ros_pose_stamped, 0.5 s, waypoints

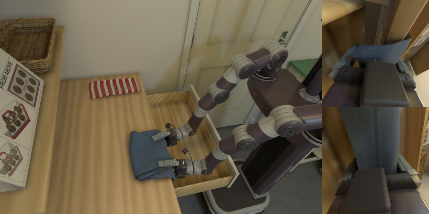R 622 -99 807, 97 23 -3, 2 1 100, 94. L 626 47 804, 99 -17 -4, 4 -1 100, 94. Base. Camera 813 518 1755, -22 -66 -72, -97 24 7
right_pose: {position: {x: 0.6219, y: -0.0986, z: 0.8067}, orientation: {x: 0.441, y: 0.564, z: 0.547, w: 0.433}}
right_gripper: {position: 0.0940}
left_pose: {position: {x: 0.6257, y: 0.0472, z: 0.8040}, orientation: {x: 0.552, y: 0.463, z: 0.449, w: 0.528}}
left_gripper: {position: 0.0940}
base: {forward: 0.0000, left: 0.0000, turn_left: 0.000}

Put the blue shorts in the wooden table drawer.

right_pose: {position: {x: 0.6130, y: -0.0984, z: 0.8057}, orientation: {x: 0.441, y: 0.564, z: 0.546, w: 0.433}}
left_pose: {position: {x: 0.6168, y: 0.0477, z: 0.8033}, orientation: {x: 0.553, y: 0.463, z: 0.449, w: 0.527}}
base: {forward: 0.0002, left: 0.0000, turn_left: 0.000}
